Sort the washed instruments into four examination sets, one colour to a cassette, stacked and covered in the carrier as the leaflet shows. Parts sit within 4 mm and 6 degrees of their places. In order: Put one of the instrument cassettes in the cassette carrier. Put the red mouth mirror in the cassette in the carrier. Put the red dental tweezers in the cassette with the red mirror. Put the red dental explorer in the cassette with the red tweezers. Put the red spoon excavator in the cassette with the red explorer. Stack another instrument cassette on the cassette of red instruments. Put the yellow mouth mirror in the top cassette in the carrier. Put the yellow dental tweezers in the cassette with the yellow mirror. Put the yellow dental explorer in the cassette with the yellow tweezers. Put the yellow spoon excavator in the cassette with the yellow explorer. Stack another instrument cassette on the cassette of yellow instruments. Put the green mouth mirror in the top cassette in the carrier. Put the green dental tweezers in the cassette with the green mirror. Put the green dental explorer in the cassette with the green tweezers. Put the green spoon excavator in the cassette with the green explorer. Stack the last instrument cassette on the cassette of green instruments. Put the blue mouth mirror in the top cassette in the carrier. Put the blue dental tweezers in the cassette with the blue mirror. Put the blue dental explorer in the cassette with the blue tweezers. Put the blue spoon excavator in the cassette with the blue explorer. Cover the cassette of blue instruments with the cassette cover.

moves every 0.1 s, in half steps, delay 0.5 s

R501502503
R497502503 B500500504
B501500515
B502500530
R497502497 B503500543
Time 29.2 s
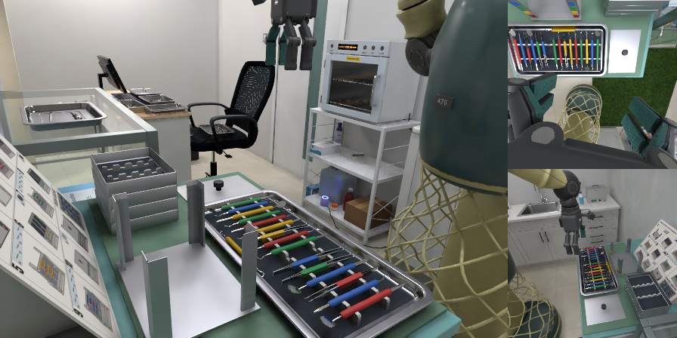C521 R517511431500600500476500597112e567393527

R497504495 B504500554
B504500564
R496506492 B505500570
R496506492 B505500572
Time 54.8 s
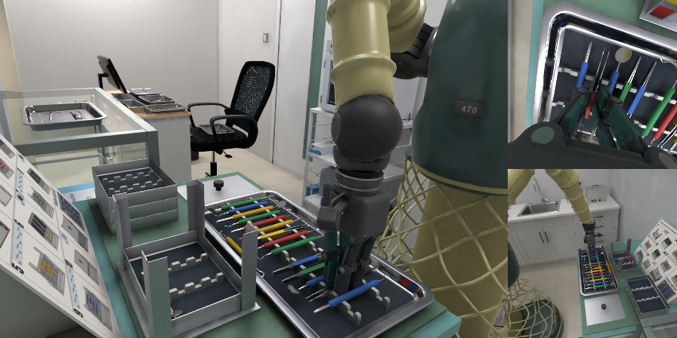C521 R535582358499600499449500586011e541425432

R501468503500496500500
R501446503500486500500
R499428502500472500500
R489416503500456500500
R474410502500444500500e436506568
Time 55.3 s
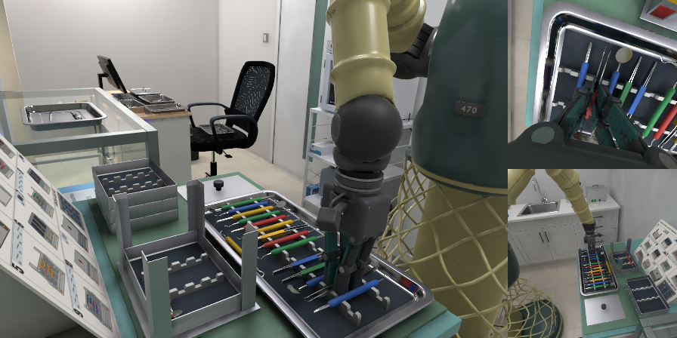C521 R535582358499600500449500586009e541425431

R457418503500440500500e424522566
R441432502500440500500e423536557
R424452501502438501500e420554546
R409470502502438501500e419566537
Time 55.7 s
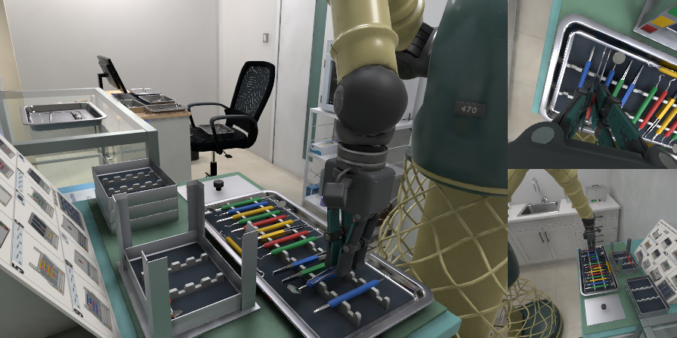C521 R535571358499600499440500580009e540420439

R392486503500438500500
R381496504500438500500
R379504505502440501500
R381508504502440501500e439590506
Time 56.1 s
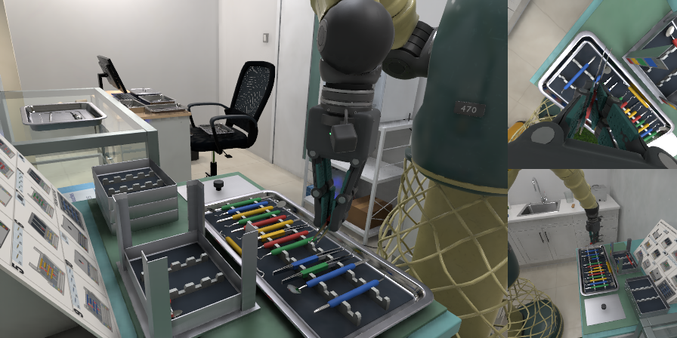C521 R526553358499600499412500547009e528419456

R394520504499438502500e446592499
R408536504499442502500e456588488
R425564503499460502500e465588472
R445588501499480502500e471590461
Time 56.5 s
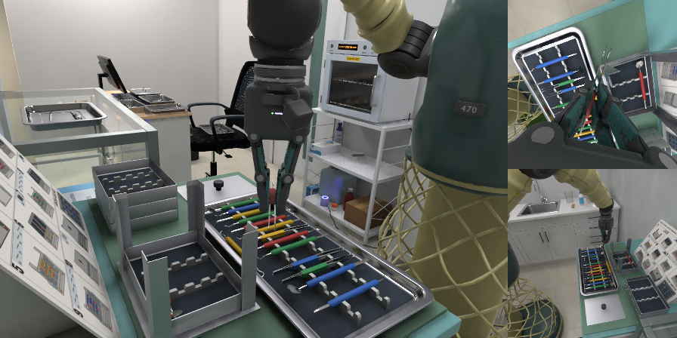C521 R503548359499600499400499501009e513430466

R470596501e478582457
R489586501499498502500e486568458
R502562501e493554462
R506536500
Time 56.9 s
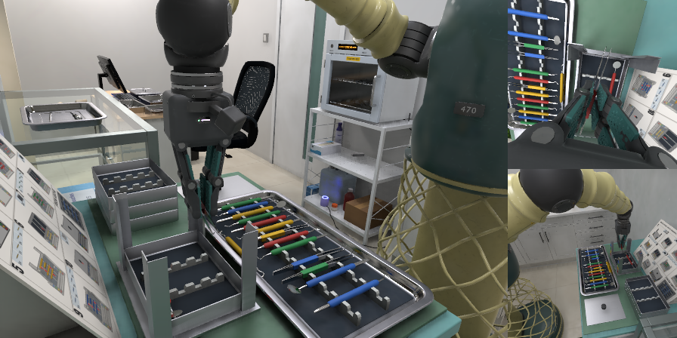C521 R480552360500600500410500457009e502445471

R504518499
R502508501
hold
hold
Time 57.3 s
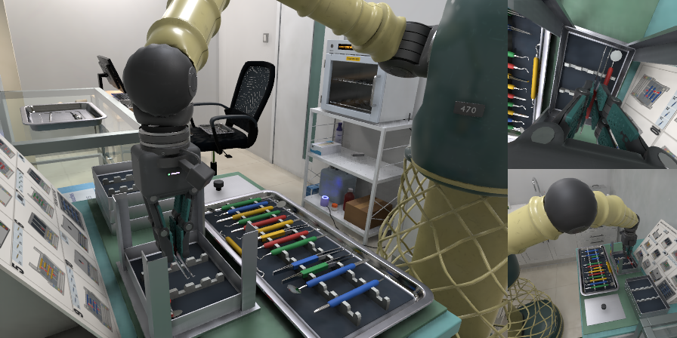C521 R471571360500600501414500449009e497457467

R504500501
hold
hold
hold
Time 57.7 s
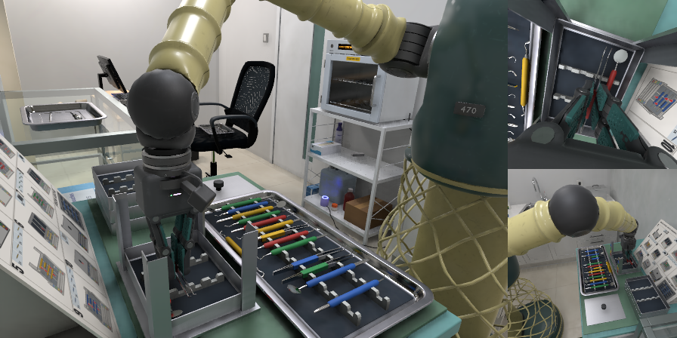C521 R471576359499600500414500449009e497460465

hold
R501514503
R501526503
R502526501
R502518501
hold
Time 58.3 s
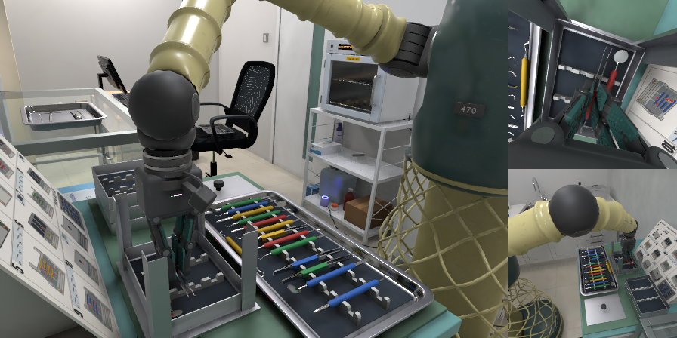C521 R471577359499600500414499449009e497460465

R504502501500500500503
hold
R502498501
R501484503
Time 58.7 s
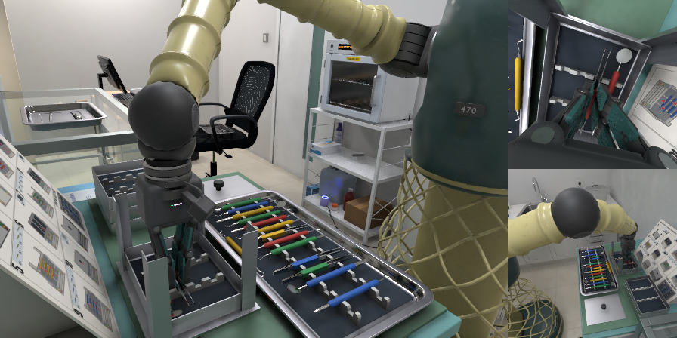C521 R471581359499600500414500449009e497462464

R505468504499502502500
R517458512499514502500e503492497
R532458525500530500504e504482506
R548474539500546500500e508472507
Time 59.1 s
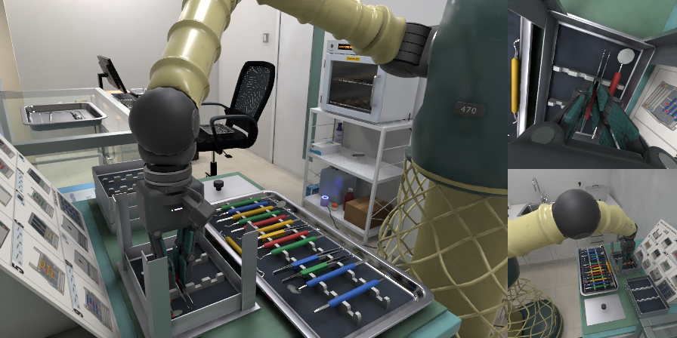C521 R471582359500600500414500449012e496462464

R562492549500558500500
R564498554500562500500
R563498558501564498500
R559500563501564498500e517466506
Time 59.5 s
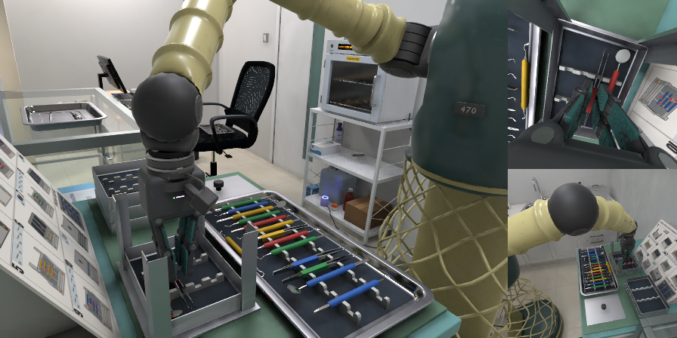C521 R472576360499600500412499453012e497458466

R556500568500564500495e519466506
R550500573500564500500
R547500574501564498500
R547500576501564498500
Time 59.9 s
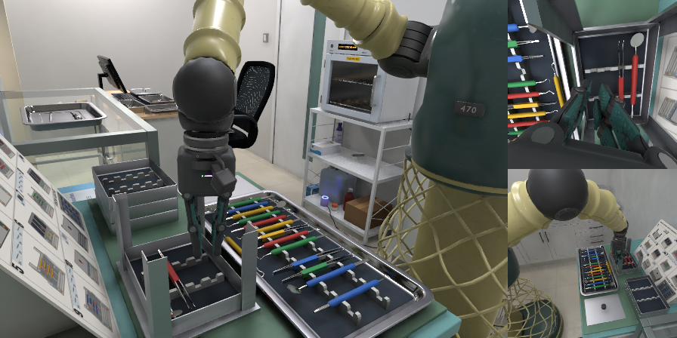C521 R484573370498600500400498491016e501445471

R544500577500562500500e528464497
R537504567500556500500e524474491
R531510552501548498500e518486483
R519516531503532499500e504506474
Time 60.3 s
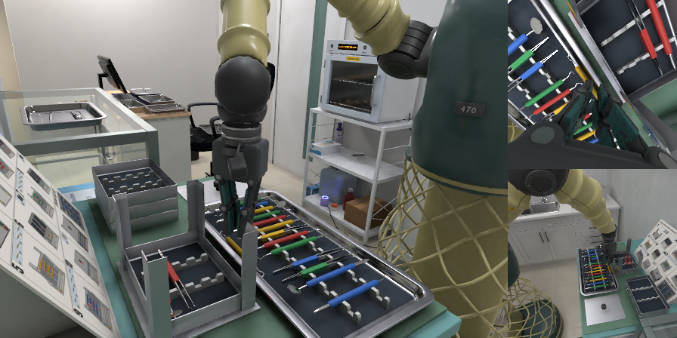C521 R496573385498600499408499539011e508432476

R508520513502518501500e490520472
R503518505500508500500e484526478
R503512503e482528484
hold
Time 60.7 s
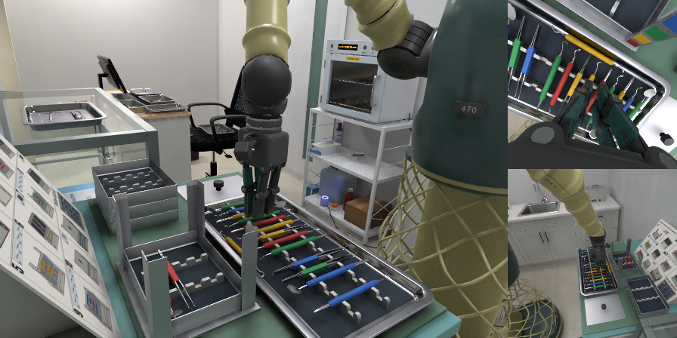C521 R505573401498600499435500576011e517419477

R502502501
hold
hold
R502500501
